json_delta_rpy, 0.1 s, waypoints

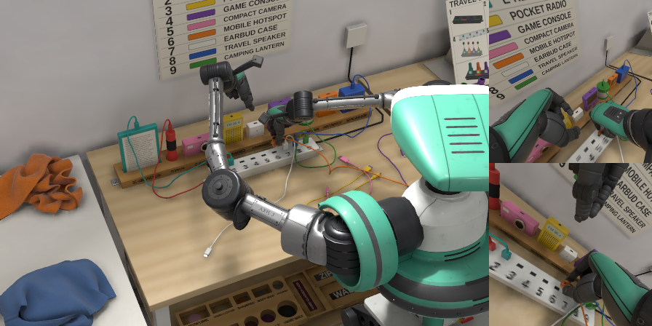R 650 77 82, 4 1 -100, 100 -1 4, 0, tips 14 34 126, 16 53 126, 7 45 63, -10 43 56, -22 42 51. L 678 145 211, -14 -39 -91, -94 34 0, 13, tips 15 -27 124, 15 -67 125, 7 -44 74, -10 -41 66, -21 -39 60. Base. Camera -653 768 1324, 67 -31 -67, -41 -91 1

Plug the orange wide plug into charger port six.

{"right": {"position": {"x": 0.2, "y": 1.6, "z": -6.3}, "rotation": {"roll": 0.0, "pitch": -0.3, "yaw": 0.1}, "grip": 0.01, "thumb": {"thumb_x": 1.9, "thumb_y": 15.2, "thumb_z": -4.7}, "index": {"index_x": 2.4, "index_y": -14.2, "index_z": -4.7}, "middle": {"middle_x": 0.0, "middle_y": -1.0, "middle_z": 1.4}, "ring": {"ring_x": -0.2, "ring_y": 0.3, "ring_z": -0.3}, "little": {"little_x": 0.4, "little_y": 0.0, "little_z": 0.1}}, "left": {"position": {"x": 0.5, "y": -0.7, "z": -0.2}, "grip": 0.13, "thumb": {"thumb_x": 0.1, "thumb_y": 0.3, "thumb_z": 0.0}, "index": {"index_x": -0.1, "index_y": 0.3, "index_z": 0.0}, "middle": {"middle_x": 0.0, "middle_y": -0.1, "middle_z": 0.2}, "ring": {"ring_x": 0.0, "ring_y": -0.1, "ring_z": -0.1}, "little": {"little_x": 0.2, "little_y": 0.1, "little_z": 0.0}}, "base": {"forward": 0.2, "left": 0.3, "turn_left": 0.0}}
